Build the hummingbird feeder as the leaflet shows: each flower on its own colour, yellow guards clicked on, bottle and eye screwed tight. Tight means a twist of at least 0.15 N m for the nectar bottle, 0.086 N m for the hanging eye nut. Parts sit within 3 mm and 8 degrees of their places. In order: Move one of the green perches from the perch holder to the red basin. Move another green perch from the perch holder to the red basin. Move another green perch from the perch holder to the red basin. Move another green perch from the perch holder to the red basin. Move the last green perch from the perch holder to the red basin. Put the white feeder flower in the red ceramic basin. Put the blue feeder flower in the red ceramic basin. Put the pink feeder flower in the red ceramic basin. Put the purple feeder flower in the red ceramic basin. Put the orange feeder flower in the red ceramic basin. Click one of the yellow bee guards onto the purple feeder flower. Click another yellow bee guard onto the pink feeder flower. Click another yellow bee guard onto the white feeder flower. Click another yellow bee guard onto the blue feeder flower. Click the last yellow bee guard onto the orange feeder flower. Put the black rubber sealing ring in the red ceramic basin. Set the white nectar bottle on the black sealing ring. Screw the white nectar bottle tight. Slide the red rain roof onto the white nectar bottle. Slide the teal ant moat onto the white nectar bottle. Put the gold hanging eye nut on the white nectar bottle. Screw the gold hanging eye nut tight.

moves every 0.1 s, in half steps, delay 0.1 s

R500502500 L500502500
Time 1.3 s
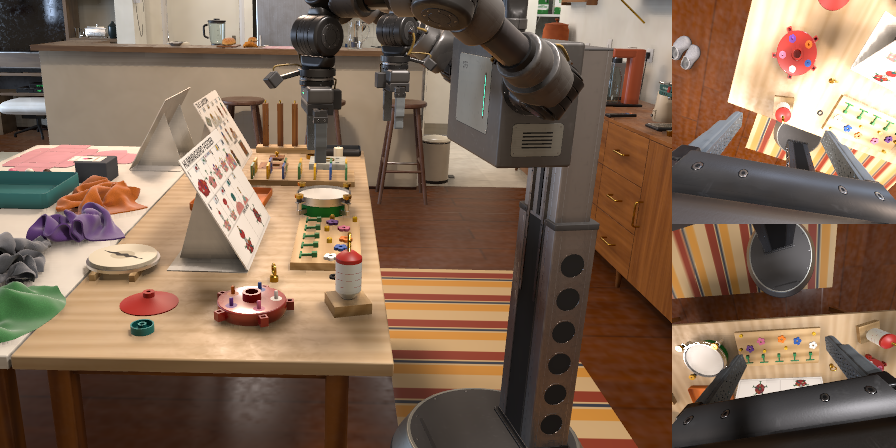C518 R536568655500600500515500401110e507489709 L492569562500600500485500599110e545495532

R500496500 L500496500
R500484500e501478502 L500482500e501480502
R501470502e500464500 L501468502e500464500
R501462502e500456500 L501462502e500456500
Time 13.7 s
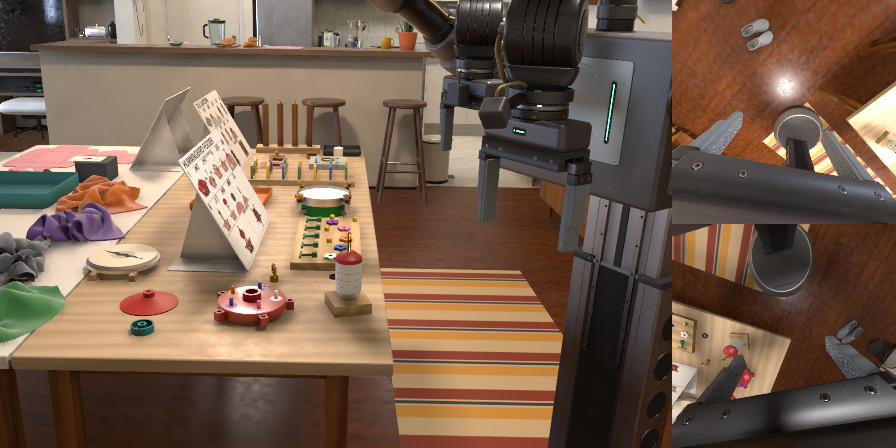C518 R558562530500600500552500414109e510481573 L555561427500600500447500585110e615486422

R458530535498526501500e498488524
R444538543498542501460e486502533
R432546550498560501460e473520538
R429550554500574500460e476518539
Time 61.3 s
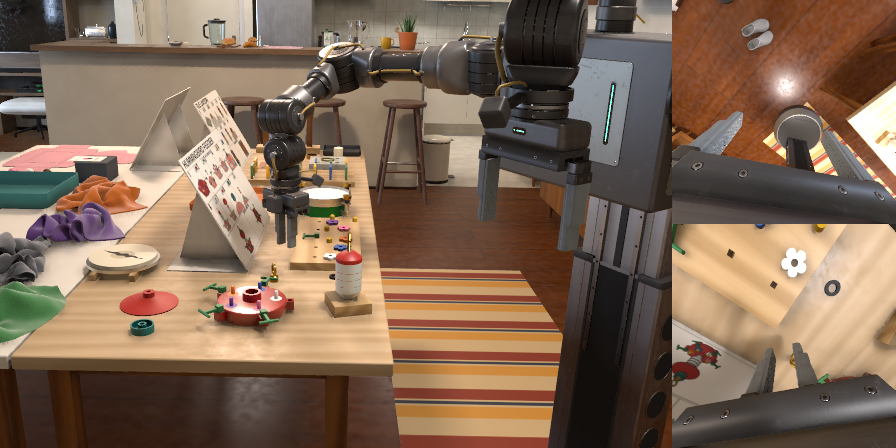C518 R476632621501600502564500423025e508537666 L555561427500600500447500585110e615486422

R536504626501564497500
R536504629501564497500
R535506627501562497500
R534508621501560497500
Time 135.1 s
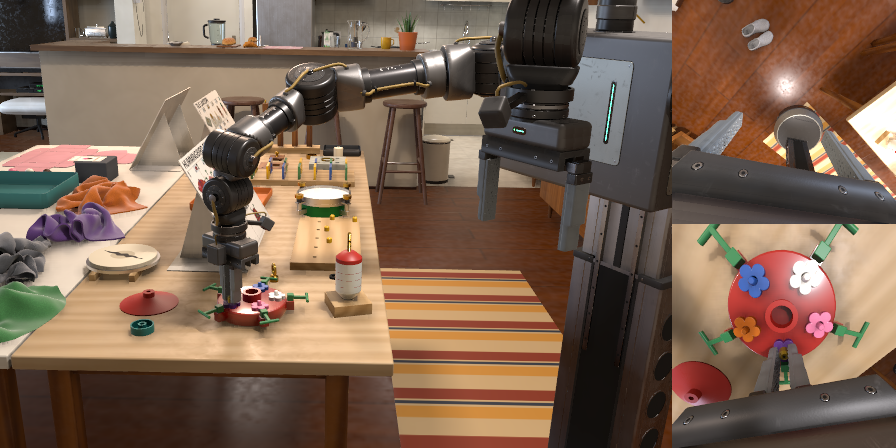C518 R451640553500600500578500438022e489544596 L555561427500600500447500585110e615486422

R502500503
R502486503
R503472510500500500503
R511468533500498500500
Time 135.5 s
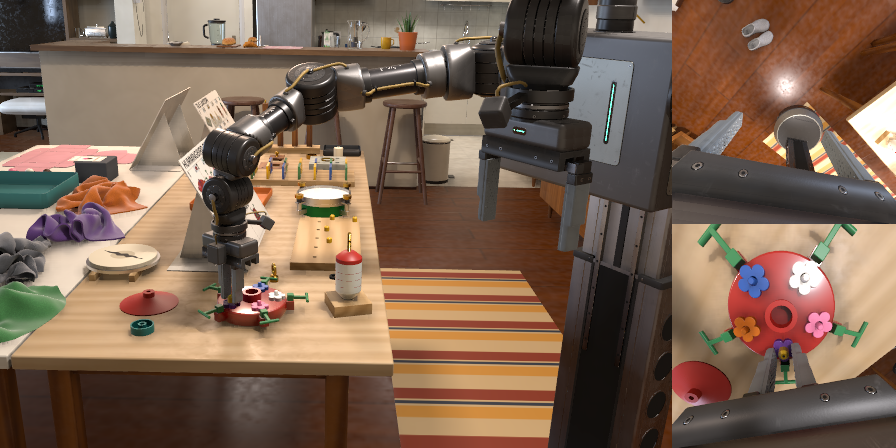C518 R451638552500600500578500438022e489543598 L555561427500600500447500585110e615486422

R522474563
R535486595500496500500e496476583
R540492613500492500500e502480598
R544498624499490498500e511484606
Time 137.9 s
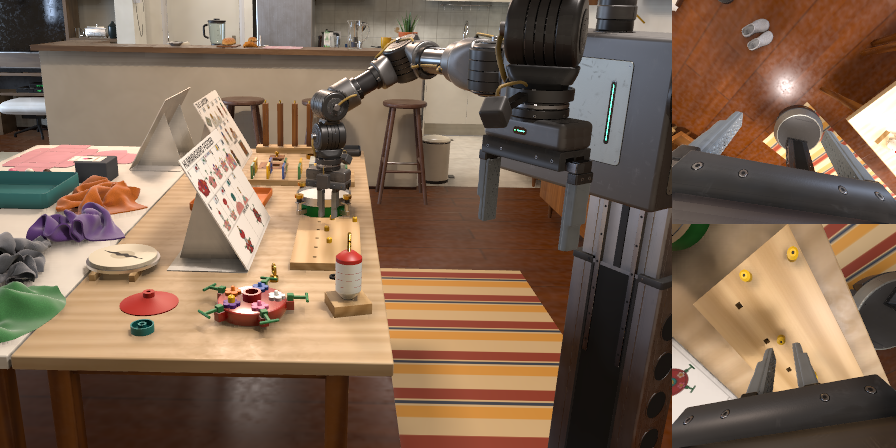C518 R497636678500600500593500464025e546534695 L555561427500600500447500585110e615486422

R499514503
R501508502
R501506502
hold
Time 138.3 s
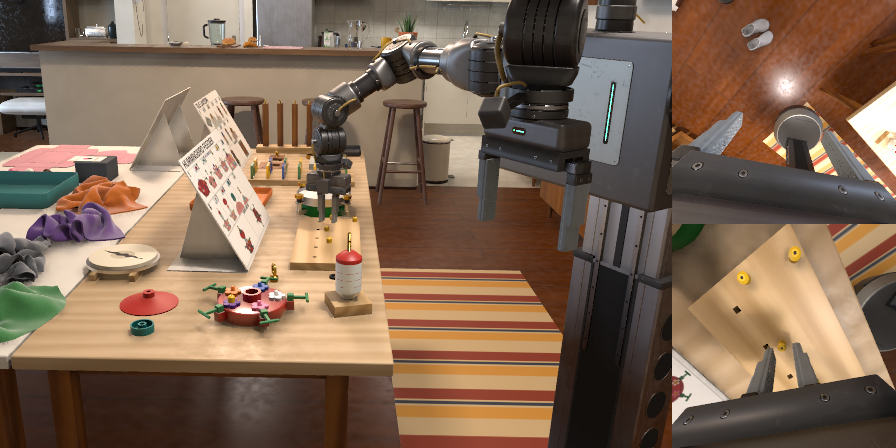C518 R497639679500600500593500464025e545535695 L555561427500600500447500585110e615486422

hold
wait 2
R499506503
R498508501
hold
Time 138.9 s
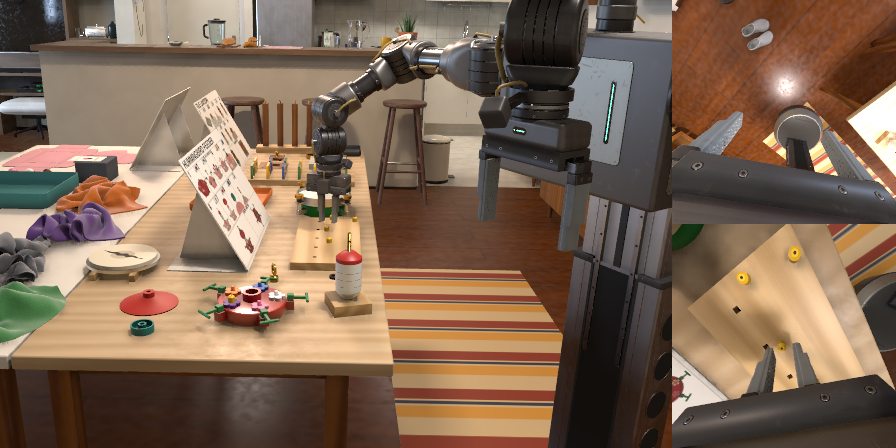C518 R497639679500600500593500464025e545535695 L555561427500600500447500585110e615486422

R497506502
hold
R499506503
hold
R499510503
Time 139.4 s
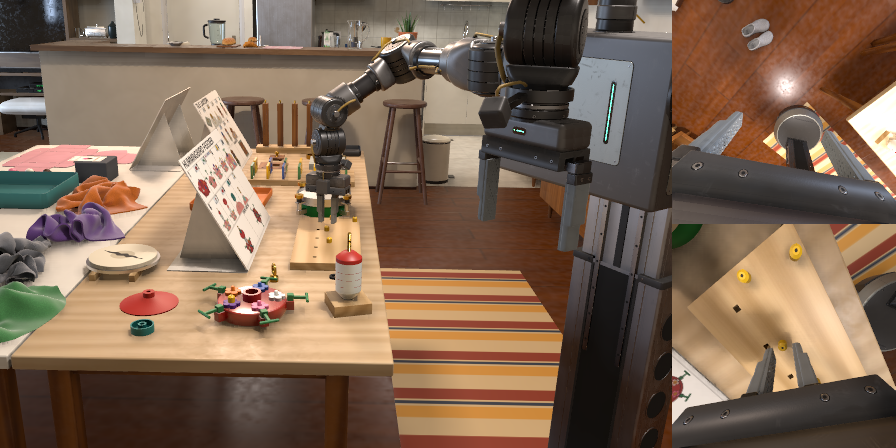C518 R497639679500600500593500464025e544535694 L555561427500600500447500585110e615486422

R497520504
R496528505
R497532506
R497526504
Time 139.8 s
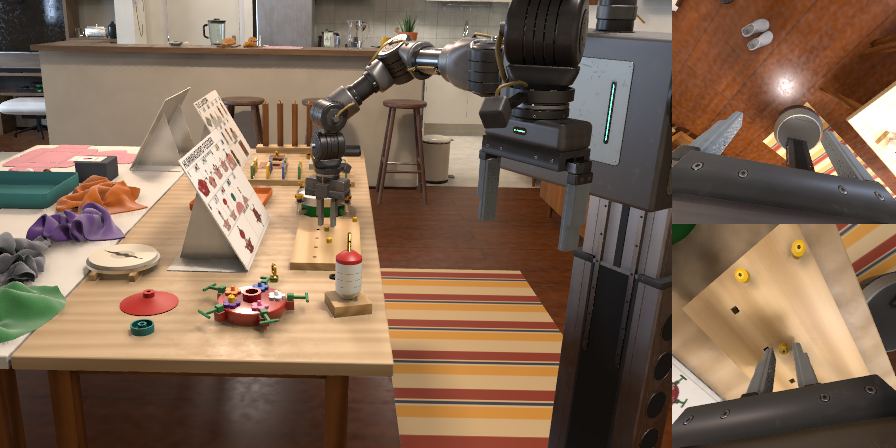C518 R496643679500600500593500464025e541535693 L555561427500600500447500585110e615486422

R499516503500498500500
R501508502
hold
R502506503500502500475
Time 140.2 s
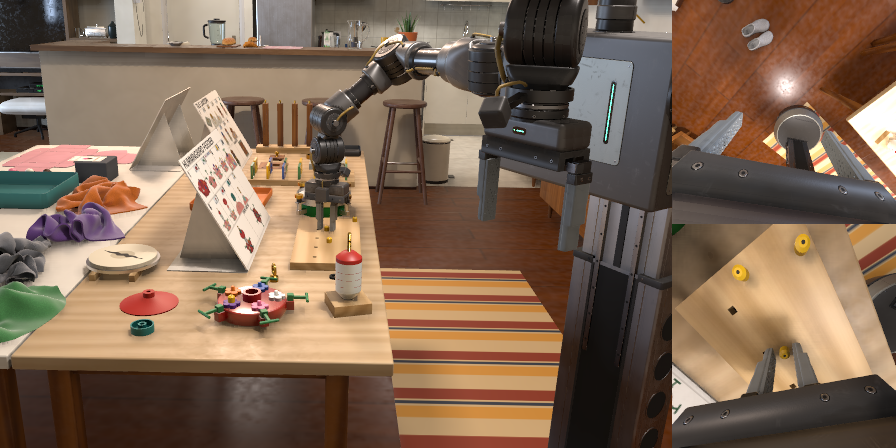C518 R496644679500600500594500465025e540535693 L555561427500600500447500585110e615486422

R499506503
hold
hold
hold
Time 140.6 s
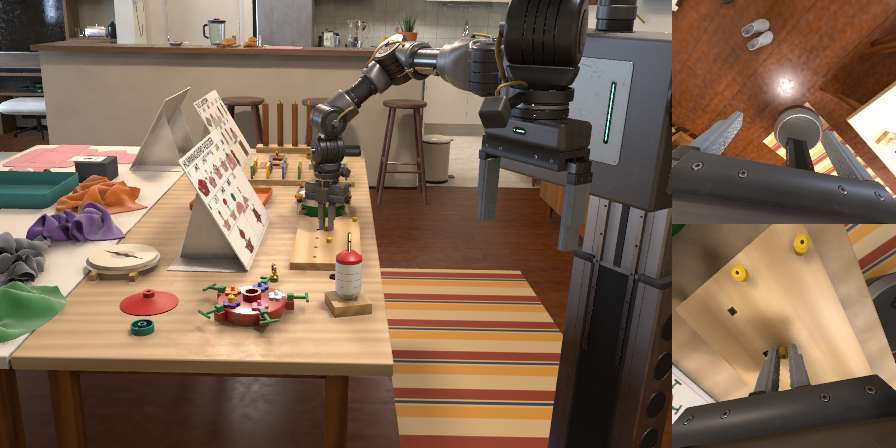C518 R496644679500600501593500464013e540535693 L555561427500600500447500585110e615486422

hold
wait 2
R499488503
R499470498
R495454482497498499500
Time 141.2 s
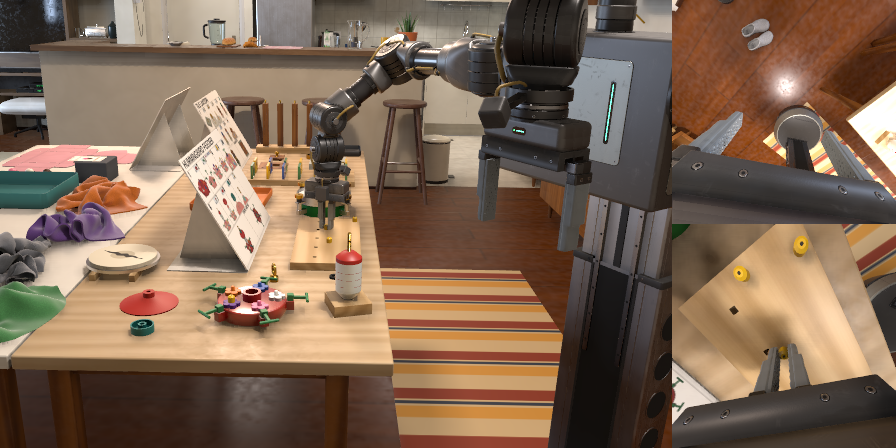C518 R496641679500600501593501464013e542535694 L555561427500600500447500585110e615486422

R491450459
R481458426500496500500
R475474397502494499500
R469490380499492498500
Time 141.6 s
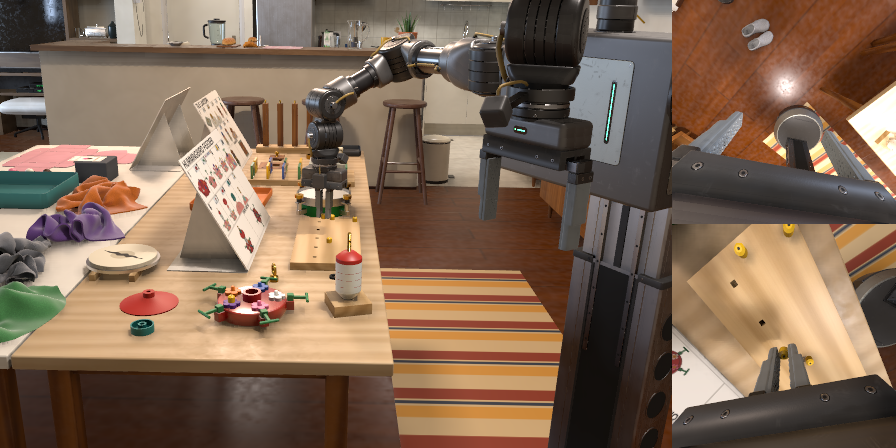C518 R493632665499600501594501467013e540534692 L555561427500600500447500585110e615486422

R468498373499492498500
R470502372499492498500
R471504374498492501500
R471504374498492501500e396498412
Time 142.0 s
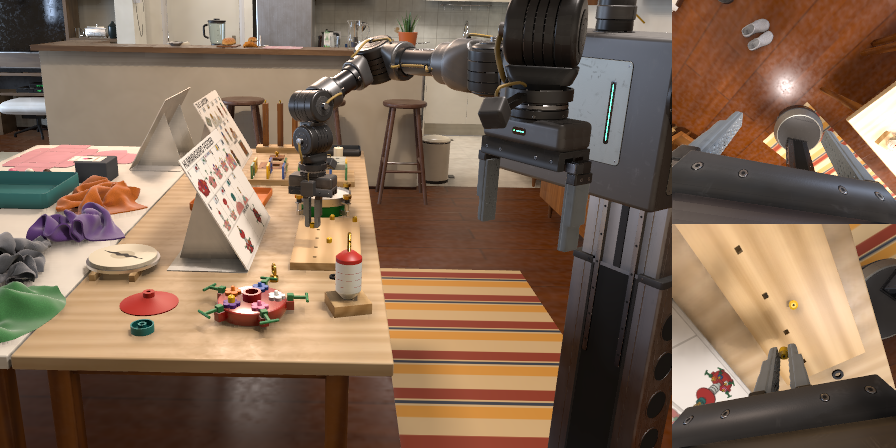C518 R487631642500600501596500471013e527535685 L555561427500600500447500585110e615486422

R470504372500492500500e399496401
R466502374499492498500e398494388
R470504372499492498500
R468502373498494501500
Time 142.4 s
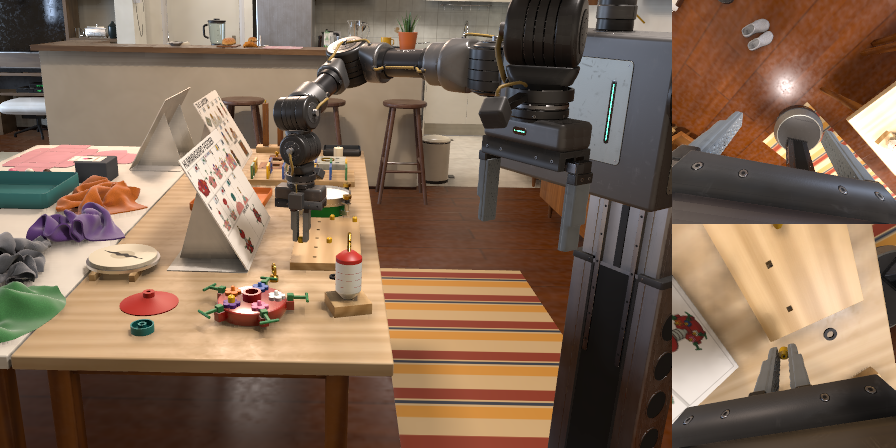C518 R480631612500600500597500477013e505535663 L555561427500600500447500585110e615487422

R471502374498492501500
R471502374498492501500
R469502371500492500500
R470502372500492500500
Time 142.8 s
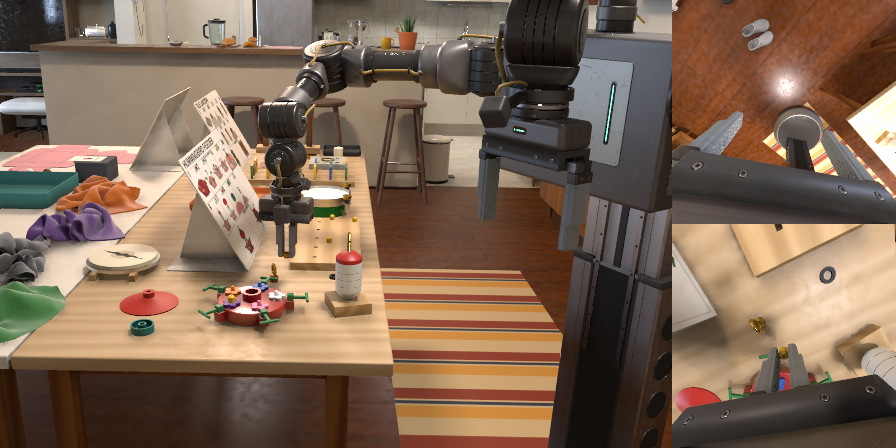C518 R474631586500600500598500482013e493536640 L555561427500600500447500585110e615486422

R471502374500492500500e463496349
R471504379498494501500
R473506387498494501500
R477510403
